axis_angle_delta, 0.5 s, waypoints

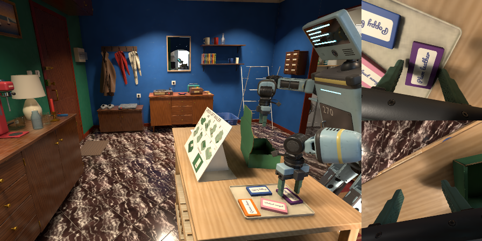R 399 -211 970, 0 0 -100, 0 100 0, 70. L 437 365 852, -1 -1 -100, -95 -32 1, 65. Base. Camera 786 1101 1351, 12 -95 -28, -99 -12 -1

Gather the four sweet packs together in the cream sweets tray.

right position: 0.0 0.0 0.0
left position: 0.0 0.0 -1.2; rotation: 0.02 0.00 -1.00 0.5
base: 0.0 0.0 0.0
